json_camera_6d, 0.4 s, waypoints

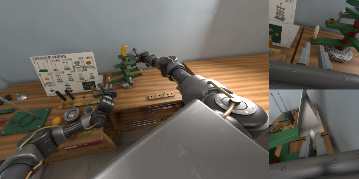R -112 -228 783, -97 25 3, -17 -75 64, 11. L -186 -24 651, -16 -52 84, 99 -13 11, 20. Camera 591, 0 -65 -76
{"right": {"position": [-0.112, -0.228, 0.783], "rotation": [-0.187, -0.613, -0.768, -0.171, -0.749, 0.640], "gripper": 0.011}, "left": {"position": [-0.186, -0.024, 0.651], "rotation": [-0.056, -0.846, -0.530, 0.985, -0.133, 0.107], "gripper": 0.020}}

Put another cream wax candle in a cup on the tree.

{"right": {"position": [-0.111, -0.222, 0.791], "rotation": [-0.188, -0.613, -0.768, -0.171, -0.749, 0.640], "gripper": 0.007}, "left": {"position": [-0.186, -0.024, 0.651], "rotation": [-0.056, -0.846, -0.530, 0.985, -0.133, 0.107], "gripper": 0.020}}
